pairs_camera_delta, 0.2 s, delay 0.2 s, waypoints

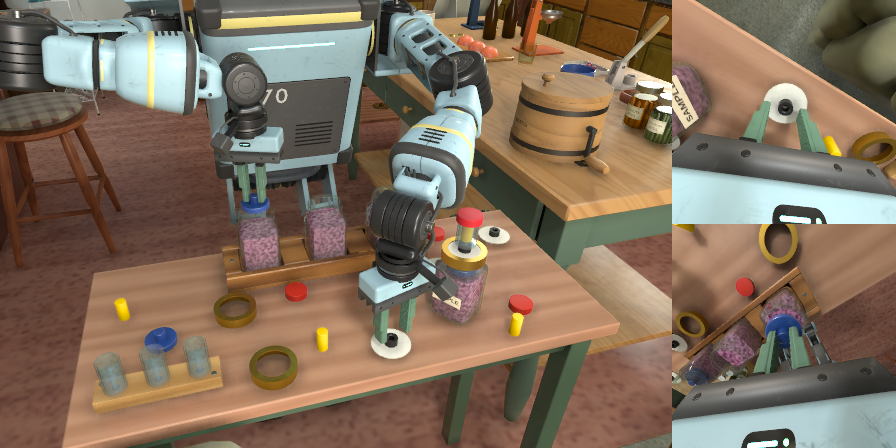R -147 -54 924, 0 84 54, -99 -5 9, 16. L 92 168 828, 0 84 54, -85 28 -44, 38. Base. Camera 627, 0 -84 -54

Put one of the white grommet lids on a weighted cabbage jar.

R: position x=+0 y=+29 z=+19 rotation rx=-0.2 ry=-0.2 rz=+0.4 grip=-9 | L: position x=-2 y=+13 z=+9 rotation rx=-0.1 ry=+0.5 rz=+0.3 grip=-29 | base forward=+0 left=+1 turn_left=+0.0
